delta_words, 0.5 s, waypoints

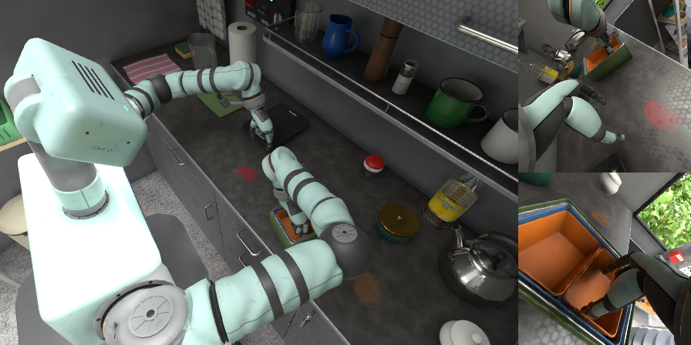R 115 727 396, -2 100 8, 43 8 -90, 44, tips 14 0 106, 16 77 106, 5 37 63. L 20 645 644, -6 100 6, -70 -9 71, 36, tips 13 -6 105, 13 -72 105, 5 -37 62. Camera 768, 2 78 63, 100 -2 0

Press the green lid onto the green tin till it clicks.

R down 1 tipaway 0 close 6t496503499i502494500m500500500 L right 0 tipaway 0 open 1t500500500i500500500m500500499
